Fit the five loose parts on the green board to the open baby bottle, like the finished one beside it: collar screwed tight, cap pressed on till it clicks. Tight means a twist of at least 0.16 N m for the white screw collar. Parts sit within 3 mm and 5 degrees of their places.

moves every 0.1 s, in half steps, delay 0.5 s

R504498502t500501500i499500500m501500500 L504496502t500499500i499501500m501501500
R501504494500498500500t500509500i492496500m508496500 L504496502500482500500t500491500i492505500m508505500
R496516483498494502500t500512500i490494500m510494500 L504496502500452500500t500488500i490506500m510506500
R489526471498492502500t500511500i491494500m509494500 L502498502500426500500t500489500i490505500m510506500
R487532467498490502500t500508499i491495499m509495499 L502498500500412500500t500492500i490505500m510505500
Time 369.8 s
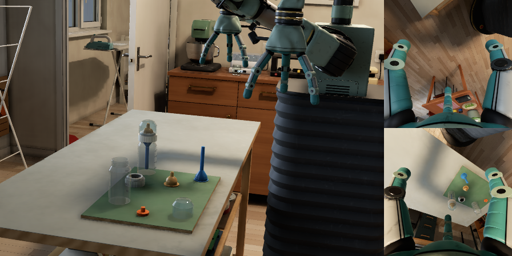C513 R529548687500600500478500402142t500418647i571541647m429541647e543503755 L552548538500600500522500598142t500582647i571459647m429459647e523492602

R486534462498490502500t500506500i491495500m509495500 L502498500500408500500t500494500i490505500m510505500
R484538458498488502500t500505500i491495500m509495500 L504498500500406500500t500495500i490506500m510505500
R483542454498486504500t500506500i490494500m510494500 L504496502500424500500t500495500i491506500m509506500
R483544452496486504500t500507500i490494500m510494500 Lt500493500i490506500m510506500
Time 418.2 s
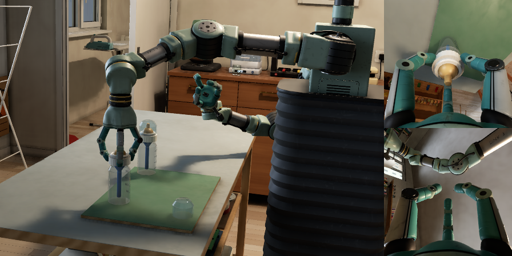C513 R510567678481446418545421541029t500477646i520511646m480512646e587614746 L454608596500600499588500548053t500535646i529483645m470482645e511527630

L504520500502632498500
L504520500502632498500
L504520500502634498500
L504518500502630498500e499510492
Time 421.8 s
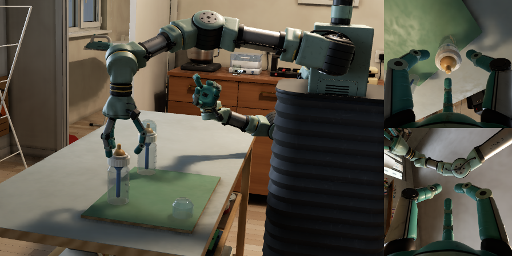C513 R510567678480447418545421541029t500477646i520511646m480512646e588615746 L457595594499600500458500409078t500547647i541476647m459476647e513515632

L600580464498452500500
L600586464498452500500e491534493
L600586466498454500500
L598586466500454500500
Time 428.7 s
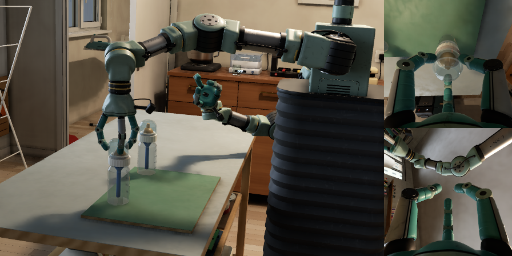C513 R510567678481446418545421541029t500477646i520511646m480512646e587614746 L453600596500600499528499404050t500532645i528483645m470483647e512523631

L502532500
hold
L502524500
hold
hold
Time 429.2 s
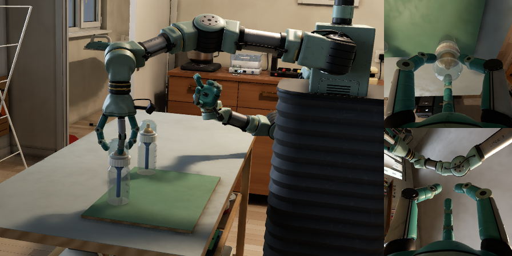C513 R511567678481446418545421541029t500477646i520511646m480512646e587614746 L454600596500600498528498404050t500532645i528483645m470483647e512523631

L502512500t500476491i470517486m530517485
L502502500t500492498i489506497m511506497e499498494
L502500500t500501500i500500501m500500501
Lt500502500i501499500m499499500
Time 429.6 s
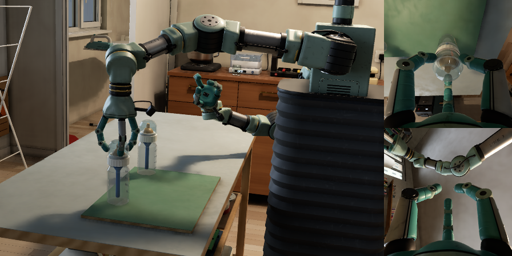C513 R511567678481446418545421541029t500477646i520511646m480512646e587614746 L453601595499600499529500404050t500532645i529484645m471484646e512524631

L504500500t500503500i502499500m498499500
L506492501t500503500i502498500m497498500
L506466501t500509500i507495500m492495500
L504434500500500500500t500508501m494496500
L506404503t500505501i505497501
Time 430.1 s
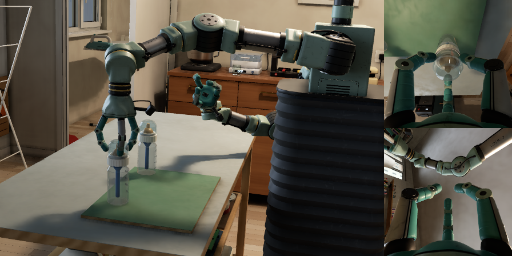C513 R510567678480446418545421541029t500477646i520511646m480512646e587614746 L453601595499600500529500404055t500535646i531483646m469483646e512522631

L512388505
L531392513
L552404522e528422543
L559428528
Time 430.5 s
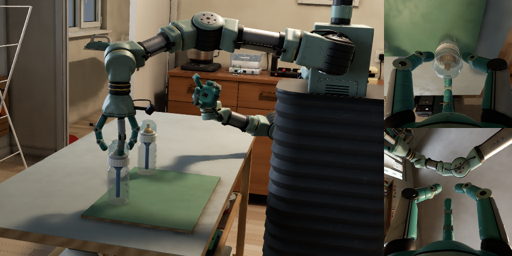C513 R510567678480447418545421541029t500477646i520511646m480512646e588614746 L453596595499600500529500404070t500543646i537479646m463479646e512520631

L554448526
L536470518
hold
hold
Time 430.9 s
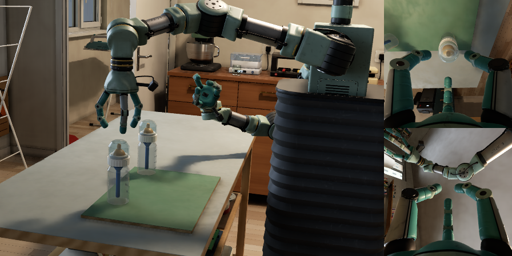C513 R510567678480447418545421541029t500477646i520511646m480512646e588615746 L457581597499600500529500404071t500543647i538478647m462478646e515508635

hold
hold
hold
hold
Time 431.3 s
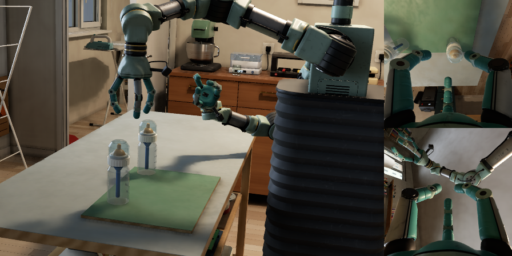C513 R510567678480446418545421541029t500477646i520511646m480512646e588615746 L463574600499600500529500404071t500543647i538478647m462478646e519501641

hold
hold
hold
hold
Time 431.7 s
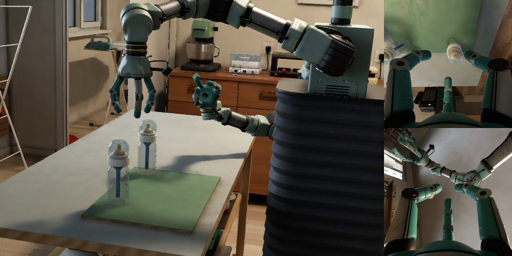C513 R510567678480447418545421541029t500477646i520511646m480512646e588615746 L463575600500600500529500404071t500543647i538478647m462478646e519500641

hold
hold
hold
hold
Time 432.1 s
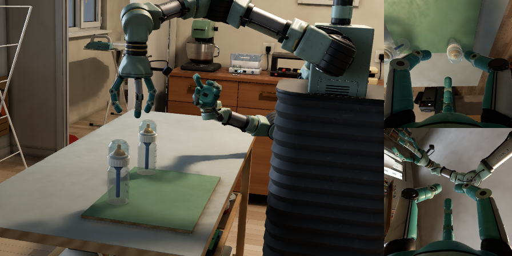C513 R510567678480447418545421541029t500477646i520511646m480512646e588615746 L463574600500600500529500404071t500543647i538478647m462478646e519500641

hold
hold
hold
hold
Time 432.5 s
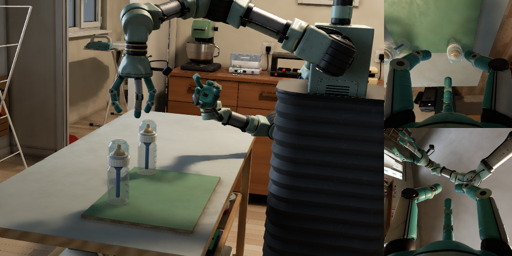C513 R510567678480447418545421541029t500477646i520511646m480512646e588615746 L463575600500600500529500404071t500543647i538478647m462478646e519500641

done
